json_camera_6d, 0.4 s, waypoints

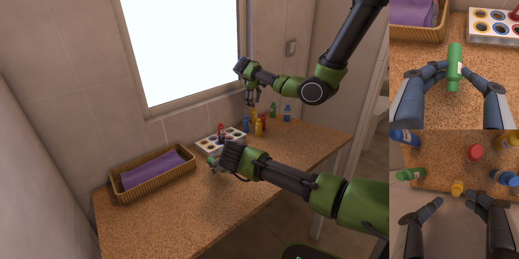R 334 -153 1047, 24 82 53, -71 52 -49, 41, tips 0 -30 146, 12 29 147, -12 28 147. L 93 136 719, -32 39 86, 83 -32 46, 24, tips 0 21 144, 12 -19 145, -12 -22 146. Base. Camera 517, -13 -88 -45
{"right": {"position": [0.334, -0.153, 1.047], "rotation": [0.669, 0.256, -0.698, -0.705, 0.515, -0.487], "gripper": 0.041, "thumb": [0.000, -0.030, 0.146], "index": [0.012, 0.029, 0.147], "middle": [-0.012, 0.028, 0.147]}, "left": {"position": [0.093, 0.136, 0.719], "rotation": [-0.453, -0.863, 0.226, 0.832, -0.318, 0.455], "gripper": 0.024, "thumb": [0.000, 0.021, 0.144], "index": [0.012, -0.019, 0.145], "middle": [-0.012, -0.022, 0.146]}, "base": [0.000, 0.000, 0.000]}

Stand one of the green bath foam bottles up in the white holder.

{"right": {"position": [0.334, -0.153, 1.047], "rotation": [0.669, 0.256, -0.698, -0.705, 0.515, -0.487], "gripper": 0.041, "thumb": [0.000, -0.029, 0.146], "index": [0.012, 0.029, 0.147], "middle": [-0.012, 0.029, 0.147]}, "left": {"position": [0.097, 0.117, 0.715], "rotation": [-0.269, -0.931, 0.246, 0.889, -0.141, 0.436], "gripper": 0.009, "thumb": [0.000, 0.007, 0.139], "index": [0.012, -0.011, 0.143], "middle": [-0.012, -0.008, 0.141]}, "base": [-0.001, 0.000, 0.000]}
